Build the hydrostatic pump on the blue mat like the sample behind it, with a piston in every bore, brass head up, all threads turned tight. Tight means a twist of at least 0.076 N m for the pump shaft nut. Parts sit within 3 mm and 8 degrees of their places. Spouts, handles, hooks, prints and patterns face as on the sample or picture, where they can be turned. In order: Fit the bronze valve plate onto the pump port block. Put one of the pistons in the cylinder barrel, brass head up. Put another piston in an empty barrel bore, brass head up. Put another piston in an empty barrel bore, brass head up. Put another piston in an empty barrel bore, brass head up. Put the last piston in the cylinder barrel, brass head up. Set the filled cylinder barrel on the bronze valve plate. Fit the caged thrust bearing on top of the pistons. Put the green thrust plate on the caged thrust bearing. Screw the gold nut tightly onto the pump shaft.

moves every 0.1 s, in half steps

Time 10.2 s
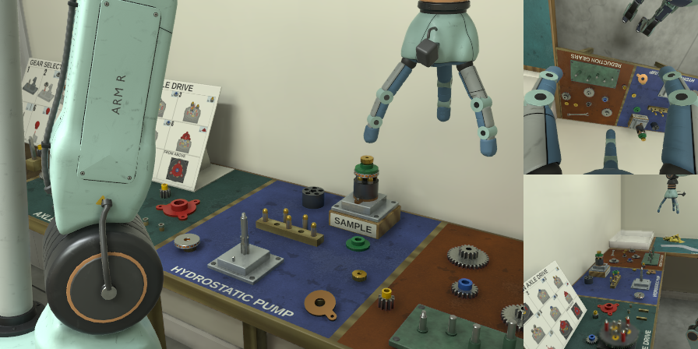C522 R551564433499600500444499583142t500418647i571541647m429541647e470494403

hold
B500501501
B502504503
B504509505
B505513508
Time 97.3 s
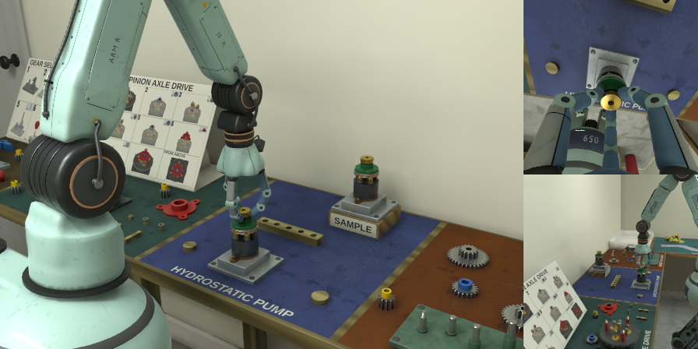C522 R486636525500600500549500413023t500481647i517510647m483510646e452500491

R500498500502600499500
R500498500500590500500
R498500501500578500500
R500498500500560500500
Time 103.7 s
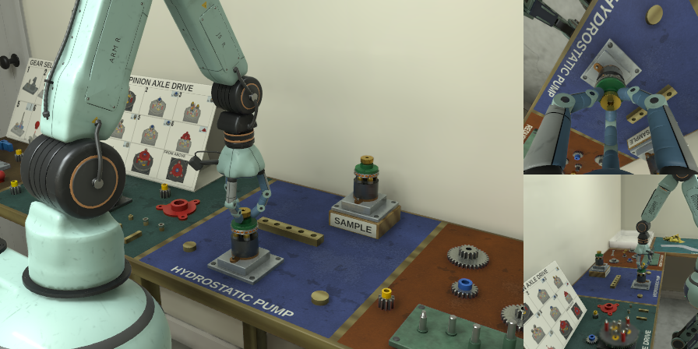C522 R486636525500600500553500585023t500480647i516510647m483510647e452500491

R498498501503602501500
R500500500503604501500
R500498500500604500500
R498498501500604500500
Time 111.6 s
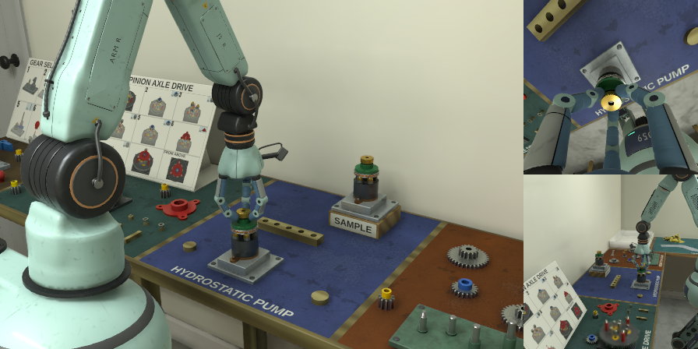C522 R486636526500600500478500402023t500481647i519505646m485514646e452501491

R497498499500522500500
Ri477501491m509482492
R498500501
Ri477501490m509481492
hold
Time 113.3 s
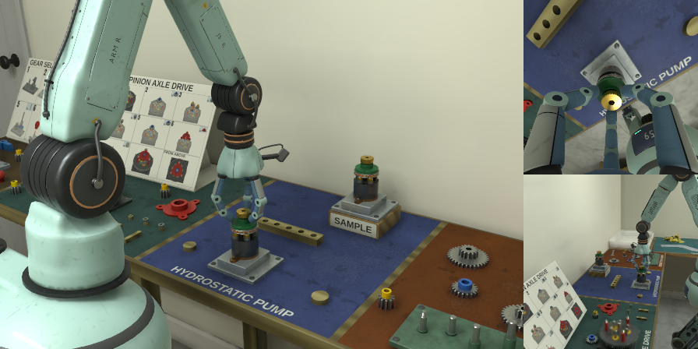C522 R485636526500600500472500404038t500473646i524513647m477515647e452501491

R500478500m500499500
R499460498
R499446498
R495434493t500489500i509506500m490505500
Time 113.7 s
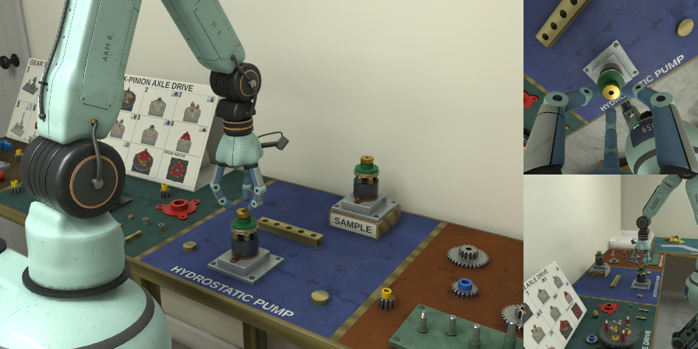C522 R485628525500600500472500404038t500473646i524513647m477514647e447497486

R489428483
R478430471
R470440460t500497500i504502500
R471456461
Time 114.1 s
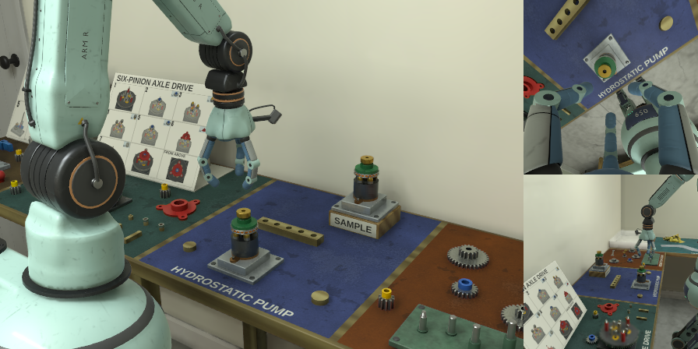C522 R481613520500600501472501404059t500462646i532519647m467519647e435492473

R478470471
R487484485
R497494495
hold
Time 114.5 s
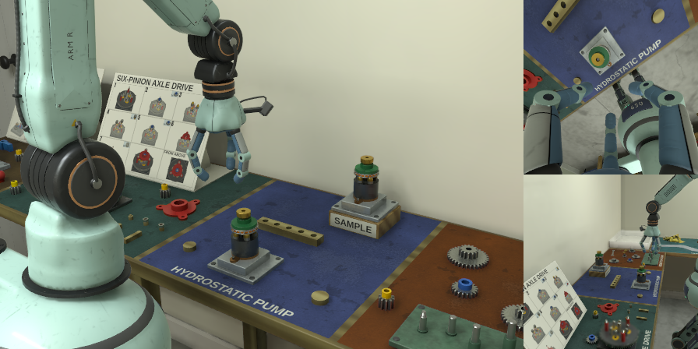C522 R478609516500600500472500404060t500462646i533519647m467519647e429491468

R500500500
hold
hold
hold
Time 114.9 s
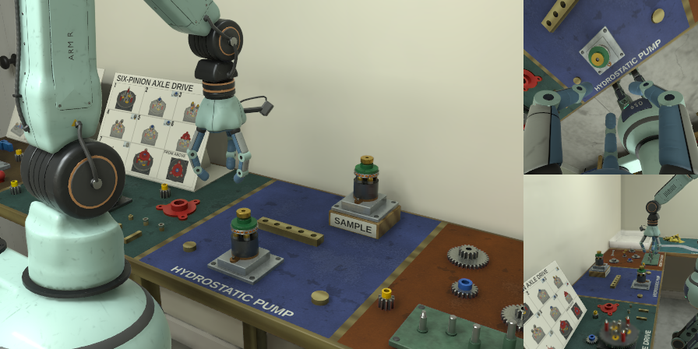C522 R478609515500600500472500404060t500462646i533519647m467519647e429491468

hold
hold
hold
hold
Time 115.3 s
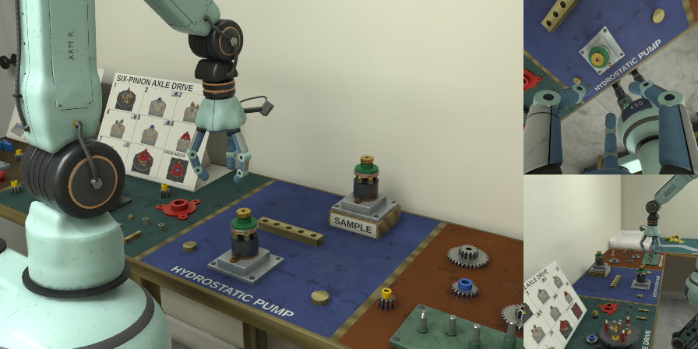C522 R478609516500600500472500404060t500462646i533519647m467519647e429491468

done
